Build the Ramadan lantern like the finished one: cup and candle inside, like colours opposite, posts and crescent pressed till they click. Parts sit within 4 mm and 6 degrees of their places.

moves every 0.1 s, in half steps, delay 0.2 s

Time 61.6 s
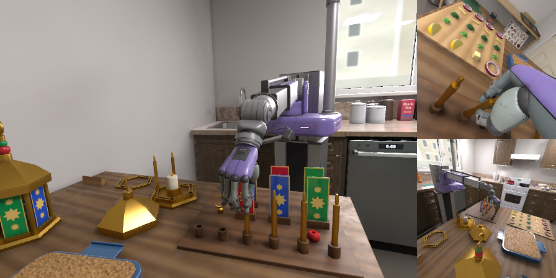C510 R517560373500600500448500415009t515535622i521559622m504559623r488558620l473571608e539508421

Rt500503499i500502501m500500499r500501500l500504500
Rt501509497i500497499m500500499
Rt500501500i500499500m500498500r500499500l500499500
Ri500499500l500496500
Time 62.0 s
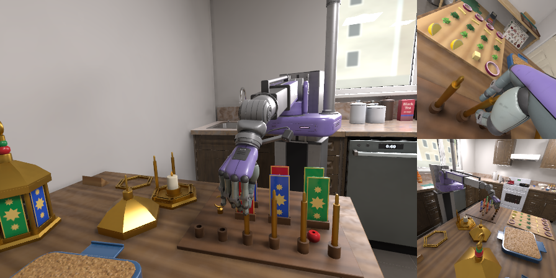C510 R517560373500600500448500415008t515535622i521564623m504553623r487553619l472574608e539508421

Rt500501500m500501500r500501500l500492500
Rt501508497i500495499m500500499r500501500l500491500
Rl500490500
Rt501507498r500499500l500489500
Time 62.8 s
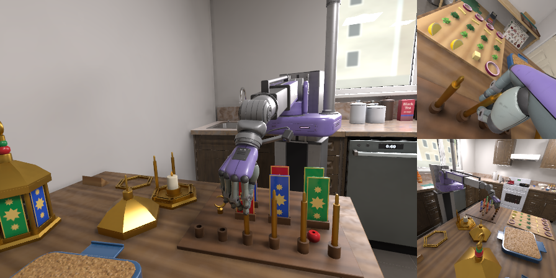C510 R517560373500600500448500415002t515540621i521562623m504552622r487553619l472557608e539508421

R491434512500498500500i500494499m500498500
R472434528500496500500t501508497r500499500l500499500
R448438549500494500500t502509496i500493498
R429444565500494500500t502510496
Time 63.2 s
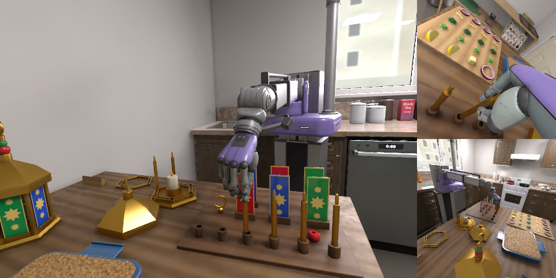C510 R516551373500600500448500414002t515540621i521561623m504552622r487553619l473555607e539500422

R422450573500492500500i499491498m500499499l500499500
R418454576500492500500m500498499
R416458576500492500500
R416458577500492500500
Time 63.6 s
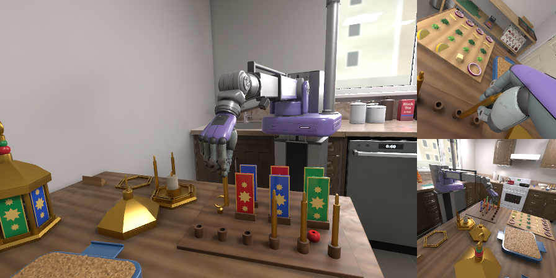C510 R504540384500600500452500412000t515541621i521562623m504550622r488552619l472554607e528491432

R416460577500492500500
R415462579500492500500
R415464579502492501500
R416466577502492501500i500492498m501500500
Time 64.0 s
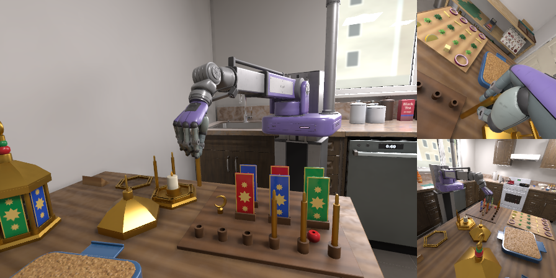C510 R488532398500600499457500410000t515540621i521561622m504549621r488552619l472553607e513484445

R416466577500492500500
R415468579500492500500
R415470579500492500500
R416474577500492500500
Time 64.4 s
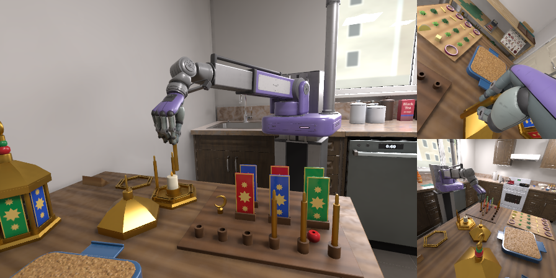C510 R471526413500600500463500407000t515540621i521561623m505550622r488552619l472553607e497479457

R419478574500492500500
R435488561502494501500
R453496546502496501500
R476500525
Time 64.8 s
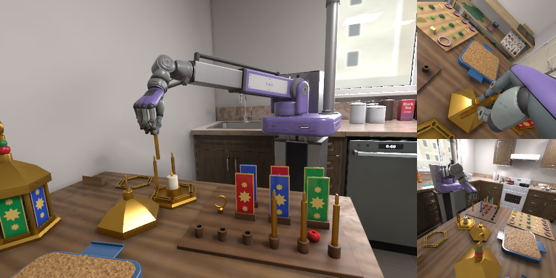C510 R455521428500600500468500405000t515540621i521561623m505550622r488552619l472553607e481474470

R492498510500498500500
hold
hold
R501498503
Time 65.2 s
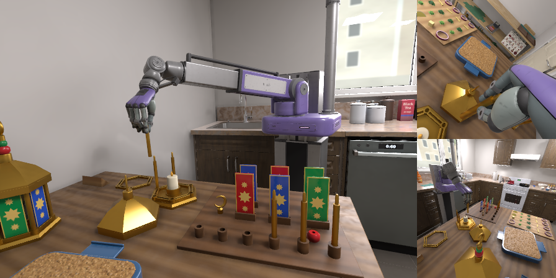C510 R448521434500600500470500405000t515540621i521561623m505550622r488552619l472553607e474474474

hold
hold
R502498501
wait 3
R503516503
R503538503497500501500t503510496
R503560503
R503572503497500501500
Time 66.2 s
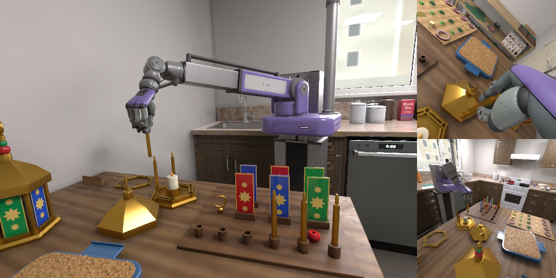C510 R448522434500600500470500405000t515540621i521561623m505550622r488552619l472553607e474475474

R503580503497500501500
R503582503497500501500
R503582503
R501576503
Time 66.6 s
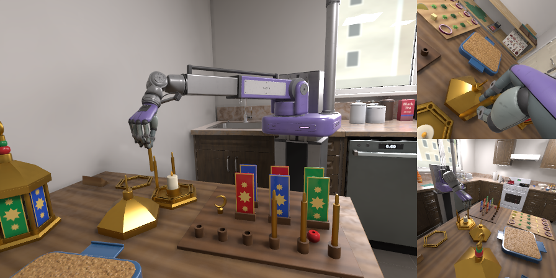C510 R448535434500600499470499404000t516540621i521561623m505550622r488552619l472553607e475487475

R501562503
R501546503
R501524503
R502506501
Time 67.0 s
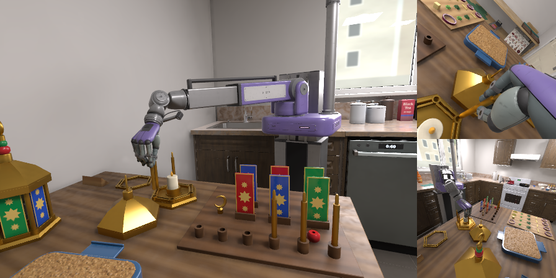C510 R448551434499600498470498405000t516540621i521561623m505550622r488552619l472553607e475500476

hold
hold
hold
hold
hold
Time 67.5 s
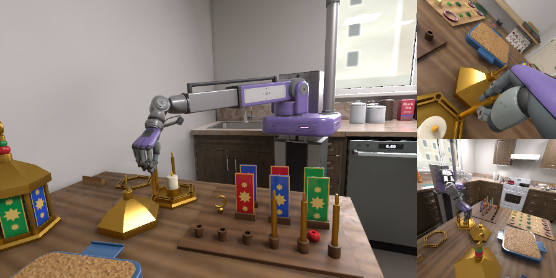C510 R449554434499600498470498405000t516540621i521561623m505550622r488552619l472553607e475503476

hold
R499498502
R499502504
R499506504
R499508502
R501508503
R501506503
R501504503
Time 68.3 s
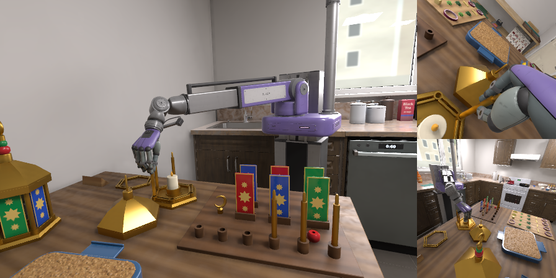C510 R448555434499600498470498405000t516540621i521561623m505550622r488552619l472553607e475504476

hold
hold
hold
R502502501
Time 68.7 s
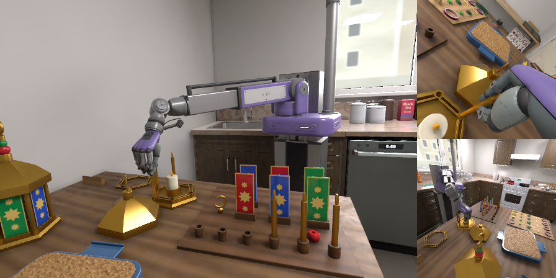C510 R448557435499600498470498405000t516540621i521561623m505550622r488552619l472553607e475505476

R502508501t502507498i500494499
Rt501503499i500498499
Rt500499500i500501500m500501500
Rr500501500l500501500
Rt500499500i500501500m500502500r500502500l500502500
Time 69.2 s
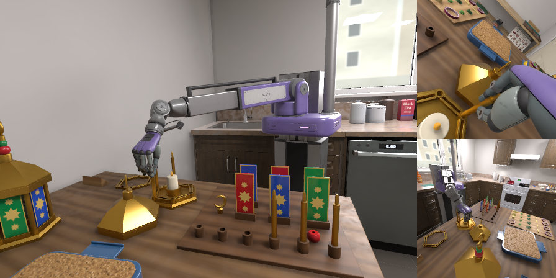C510 R448558434499600498470498405001t516540621i522562623m505550622r488552619l472553607e475507476

Rm500502500r500502500
Rt500497499i500503500m500504500r500504500l500504501
Rt500493500i499507500m500510501r500508500l499508501
Rt500493500m500512501r500511500l500509501
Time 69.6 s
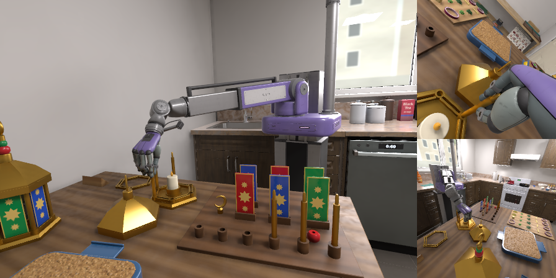C510 R448558434499600498470498405005t515538622i522563623m505552622r488554619l472555607e475507476

Rt500494501i500503500r500509500l501506500
Ri500499500l501506500
Ri500497500m499502500l500505500
R502502501i500497500l500503500
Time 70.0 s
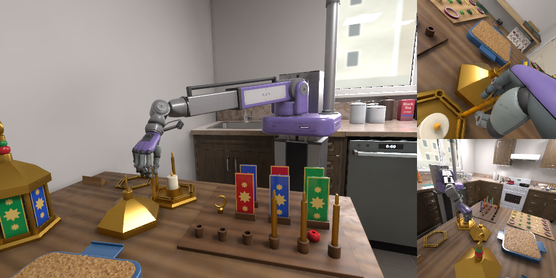C510 R448558434499600498470498405021t515531622i521569623m505564623r487565619l472564608e475506476

R503516497
R505532493
R504544495i500499500
R503546499
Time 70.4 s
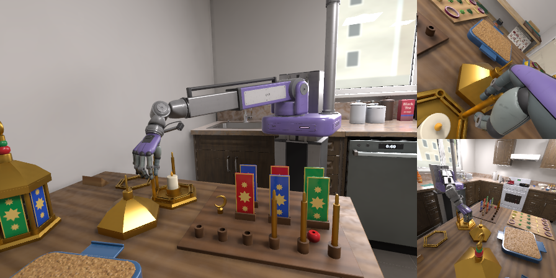C510 R449560434499600498470498405021t515529622i521566623m504565623r487566619l472568608e475508476

R501538503
R501528503
R499524502
R500526500
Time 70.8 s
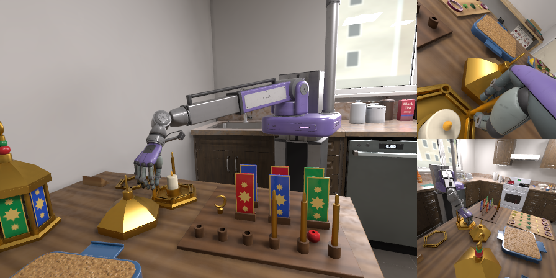C510 R449568433499600498470498405021t515529622i521565623m504565623r487566619l472568608e475515475

R500532500
R501536503
R501534503
hold
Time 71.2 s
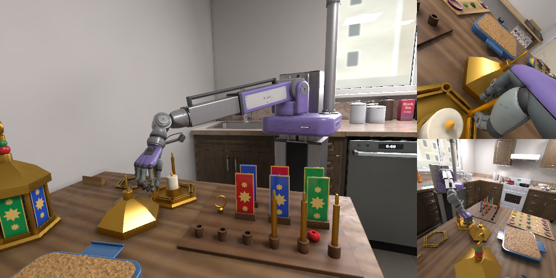C510 R449570433499600497470497405021t515529622i521565623m504565623r487566619l472568608e475517475

hold
R499510502
R499484502
R500444500
R501402503
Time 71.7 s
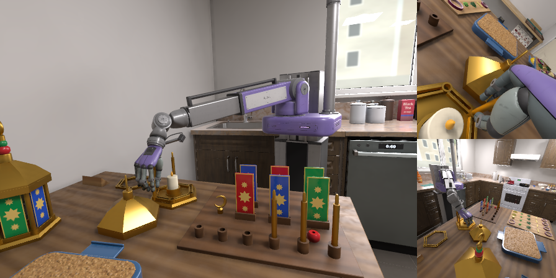C510 R449569433500600498470498405021t515529622i521565623m504565623r487566619l472568608e475517474

R503380503
R504386501
R511410493498504499500
R524432481500506500500
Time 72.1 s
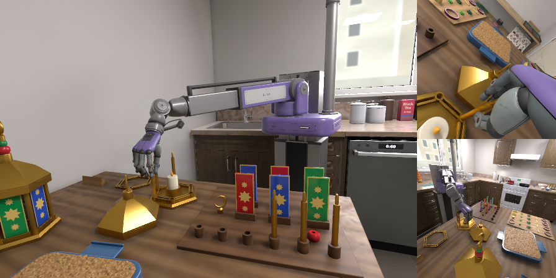C510 R449554433499600498470498405021t515529622i521565623m504565623r487566619l472568608e476503475

R551456461500514500500
R577470441500520500500
R594482430500524500500
R599486424500526500500
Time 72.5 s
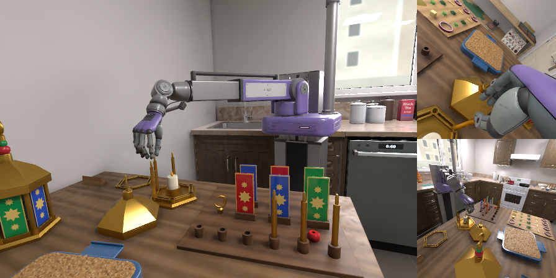C510 R453540430499600498466498406021t515529622i521565623m504565623r487566619l472568608e481491472

R600490422500526500500
R599494424500526500500
R598496426500524500500
R598498426501524498500
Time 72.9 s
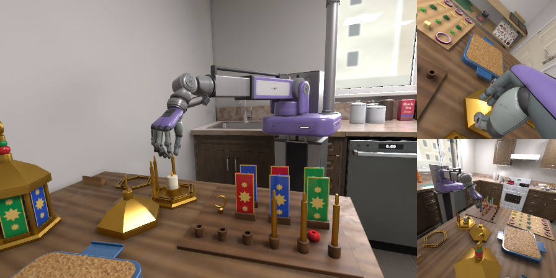C510 R472537415499600499450498413021t515529622i521565623m504565623r487566619l472568608e502489459

R599500424501526498500
R596502425500526500500
R596502425498526499500
R599502424498526499500
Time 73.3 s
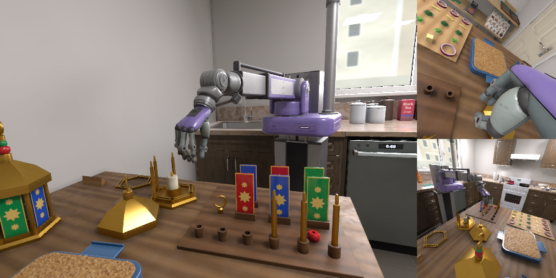C510 R491537400499600500436499423021t515529622i521565623m504565623r487566619l472568608e522488444

R598504426501526498500
R597506427501526498500
R596510427501526498500
R590512429498524499500
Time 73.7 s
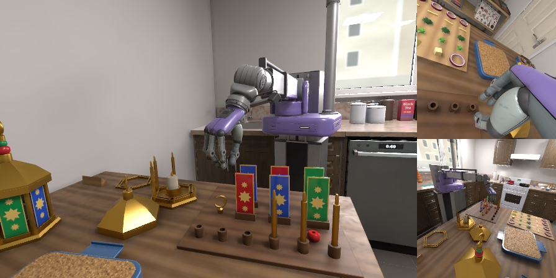C510 R511538385499600500423499436021t515529622i521565623m504565623r487566619l472568608e541489428

R575514442498518499500
R553516460500514500500
R529510481
hold
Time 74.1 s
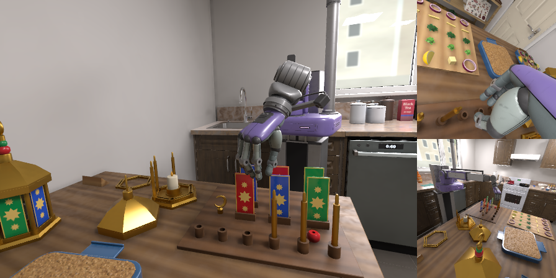C510 R528541371499600500414499449021t515529622i521565623m504565623r487566619l472568608e558491413

hold
hold
hold
hold
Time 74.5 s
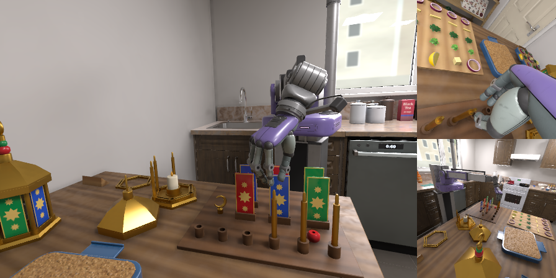C510 R532542368499600500412500452021t515529622i521565623m504565623r487566619l472568608e562493409

R497498503
hold
hold
hold
R499522504
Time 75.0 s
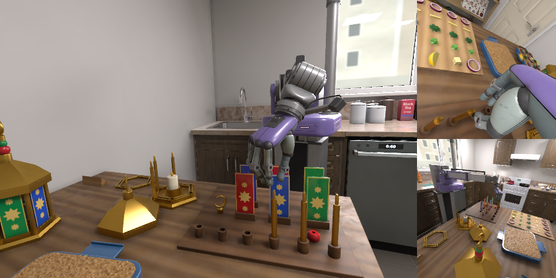C510 R532542368500600500413500452021t515529622i521565623m504565623r487566619l472568608e561493409

R499546504
R499568504
R501574503
R501562503
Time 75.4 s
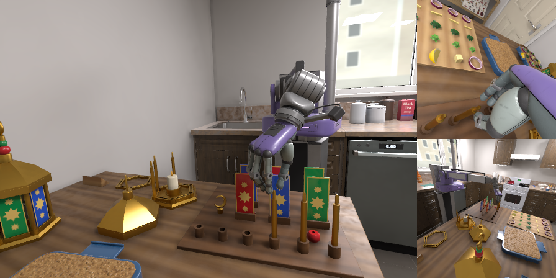C510 R531548368499600500413500452021t515529622i521565623m504565623r487566619l472568608e561496409

R501542503
R499520502
hold
hold
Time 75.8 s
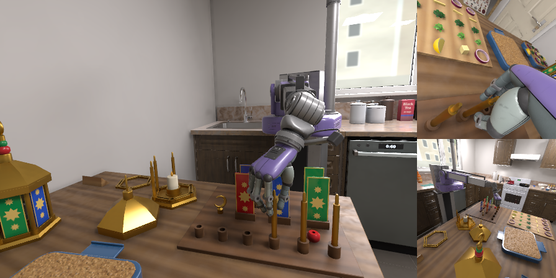C510 R532560368499600500413500452021t515529622i521565623m504565623r487566619l472568608e561507409

Rt500502500i500498500m500499500r500498500l500502500
Rt500505500i500495499m500496500r500495500l500499500
Rt500505500i500495499r500495500
Rt500505500i500496499m500496500r500495500l500499500
Rt500504500i500499500m500496500r500495500l500499500
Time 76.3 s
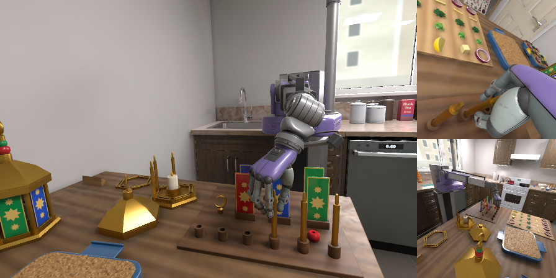C510 R532560368499600500413500452017t515531622i521563623m504564623r487564620l472569608e561508409

Rt500504500m500496500r500495500l500496500
Rt500504500m500496500r500495500l500492500
R499498504t500499500i500503501m500496501r500495500l500492500
Rm500496500r500496500l500492499
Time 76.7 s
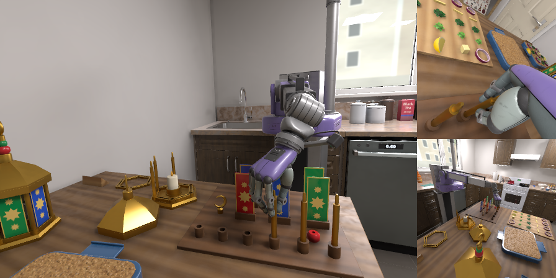C510 R532560368499600500413500452008t515536622i521561622m504559623r487557620l472566608e561508409

Rm500495500l500493499
Rt500506498i500498499m500500499r500501500l501498500
Rt501511497i500495499m500500499
Rt500503500i500497499m500498500r500499500l500499500
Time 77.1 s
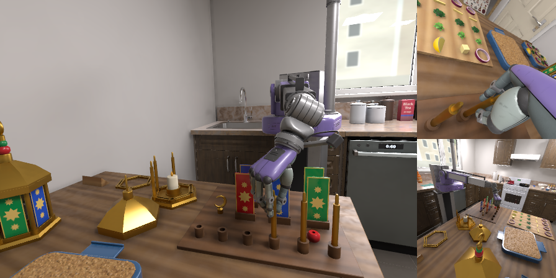C510 R531560368499600500413500452008t515536622i521563623m504553623r487552620l472556607e561508409

Ri499500500m500499500r500501500l499500500
Rt501504498i499497499m500499499l500501500
Rt502510496i500495499m501498499r500501500l500501500
Ri500494499
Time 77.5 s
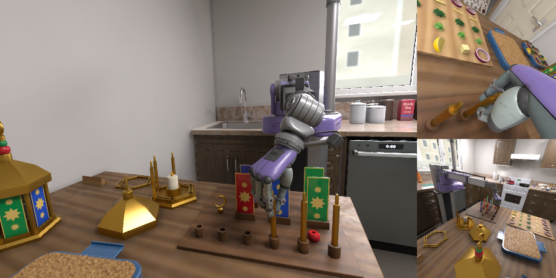C510 R531560368499600500413500452003t515539622i521563623m504552623r487553620l472555607e561508409

Ri500493499
R501494503i499491498m500498499r500499500l500499500
R501480503t501508497
R499462502t501509497r500498500l501498500
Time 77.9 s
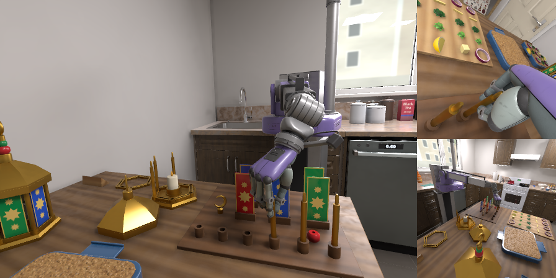C510 R531560368499600500413500452001t515541621i521563623m505551622r487554620l472556607e561508409

R496446505i500492498m500499500r500499500
R492438510498504499500
R472436528498510499500
R450442548500518500500
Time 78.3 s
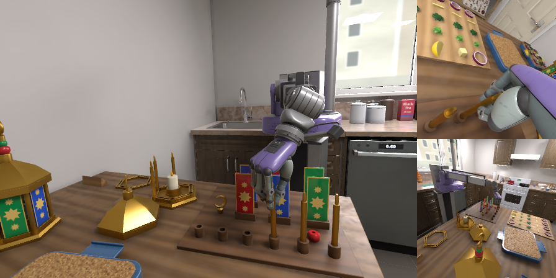C510 R531554368499600500412500452000t514541621i521562623m504550621r487552620l473554607e561503409

R431448566500524500500
R423454574500526500500
R422456578500528500500
R421458581502528501500
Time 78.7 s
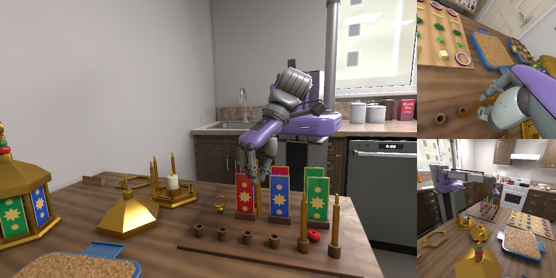C510 R523543376500600500408500461000t514541621i521562623m504550622r487552620l473554607e555493414

R421462586500530500500
R426464590500530500500t503509496m500498499
R431466594500532500500
R437466596502530501500
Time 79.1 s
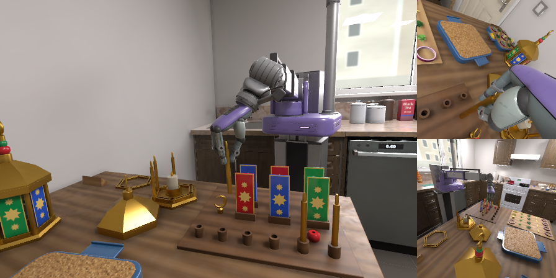C510 R508535391500600500402500479000t514541621i521562623m504550622r487552620l473554607e544487424

R440466599502530501500
R445468603502530501500
R450470605502530501500
R456470607500530500500
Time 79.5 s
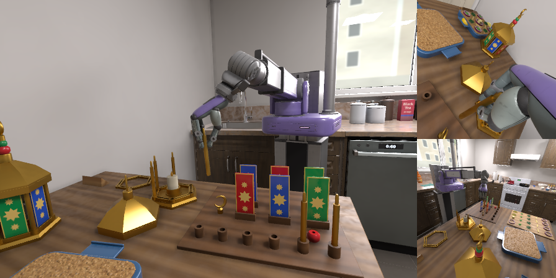C510 R495529409500600500400500500000t515541621i521562623m504550621r487552620l473554607e535481435

R460472609500530500500
R463474610502530501500
R467478612502530501500
R470482608502528501500
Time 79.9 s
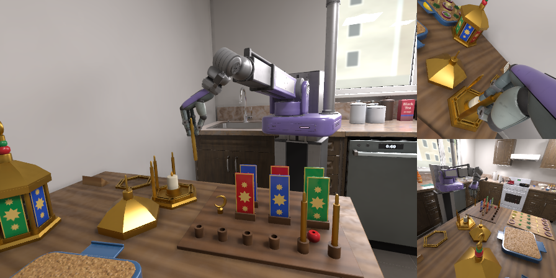C510 R485524430501600499402501520000t515541621i521562623m504549621r487552620l473554607e528477449

R478490588502524501500
R484498565502518501500
R491502535
R497500514
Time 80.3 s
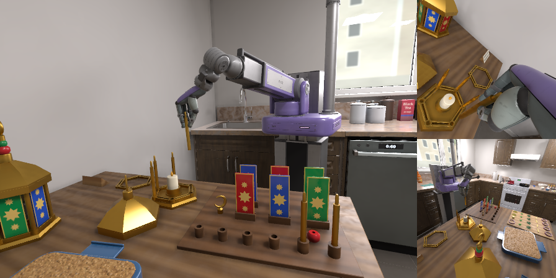C510 R480520450500600500408500538000t515541621i521562623m504549621r487552620l473554607e523474462

hold
hold
hold
hold
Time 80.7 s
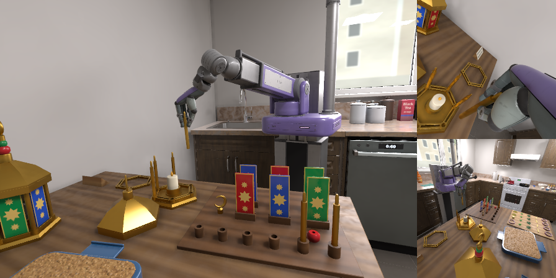C510 R478521454500600500409500542000t515541621i521562623m504549621r487552620l473554607e522475464

hold
R502500501
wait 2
R499498502
hold
R499508502
R502526501499500502500
R502548501501500503500
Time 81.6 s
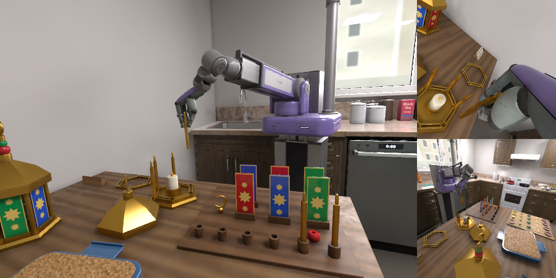C510 R478521454500600500409500542000t515541621i521562623m504549621r487552620l473554607e522475464

R502566501502500505500
R502576501504500506500
R503582499
R503582499503500503500
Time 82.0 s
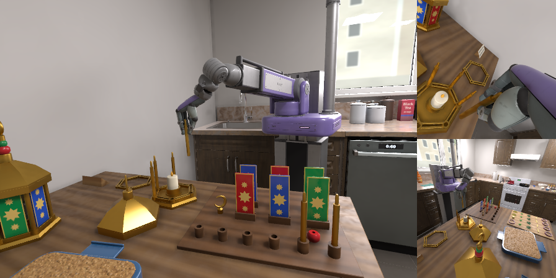C510 R479529454498600501409498542000t515541621i521562623m504549621r487552620l473554607e523482464

R502580501
R501572503
R499554502
R499534502t504509497m500499500
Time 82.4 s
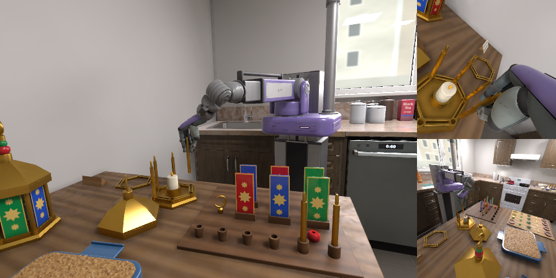C510 R479546454496600503409495542000t515541621i521562623m504549621r487552620l473554607e525497463

R501514503
hold
hold
R500498500
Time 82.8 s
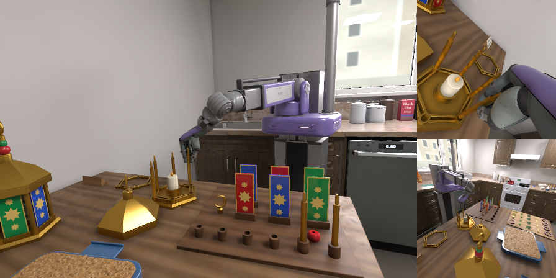C510 R479554454496600503409495542000t516541622i521562623m504549622r487552620l473554607e524504463

hold
hold
R503500503
R505502504
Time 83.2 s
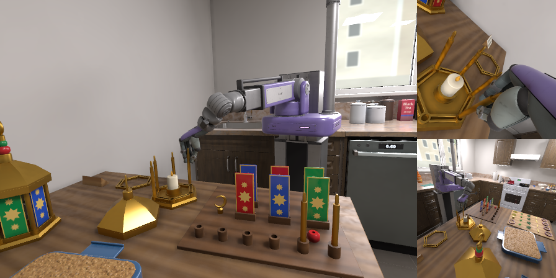C510 R479554454496600503409495542000t516541622i521563623m504549622r487552620l473554607e524504462

R505506504
R501508503
R499510502t501509497i499491498
R499508502
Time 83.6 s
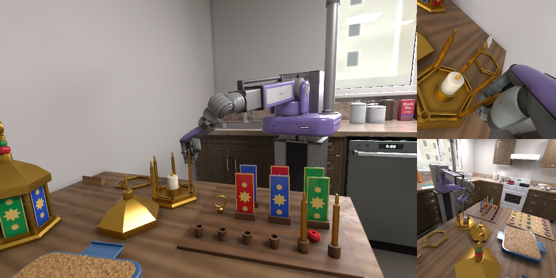C510 R480555454496600503409495542000t516541622i521563623m504549622r487552620l473554607e525504463

hold
Rt502510496m500498500r500499500l500499500
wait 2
R501504503
R501508503t502508497i500494499
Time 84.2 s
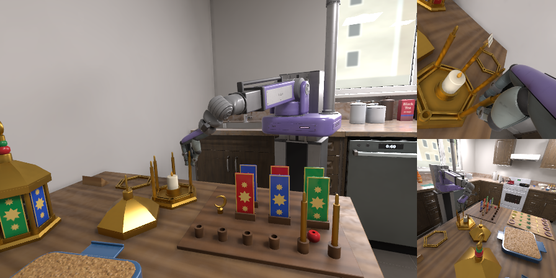C510 R479557454496600503409495542000t515540622i521562623m504548622r487551620l473553607e525506463

R499508502t501503499i500498500m500500499
Rt500499500i500501500m500501500
Rr500501500l500501500
Rt500499500i500501500m500501500r500502500l500502500
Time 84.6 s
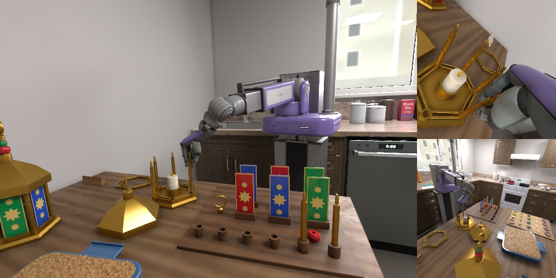C510 R480558454496600503409495542000t515540622i521562623m504548622r487551620l473553607e525507463

Rt500499500i500501500m500502500r500502500
Rt500497500i500503500m500504500r500504500l500504501
Rt500494500i500506500m500509501r500508500l499508501
Rt500492500i500507500m500514501r500514500l500510501
